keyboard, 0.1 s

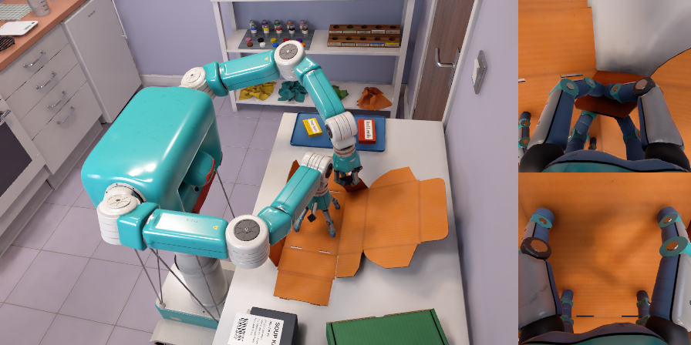R 72 962 748, 1 100 0, -50 0 87, 126, tips 0 -73 123, 74 0 122, 0 74 122, -73 0 123. L 177 917 842, 14 99 -4, 87 -11 48, 3, tips 0 8 117, 9 0 118, 0 -8 118, -8 0 116. Base. Camera 973, -8 71 70, 99 11 0

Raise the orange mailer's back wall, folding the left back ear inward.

R> x8 L> a7 f4 w2 l1 x3
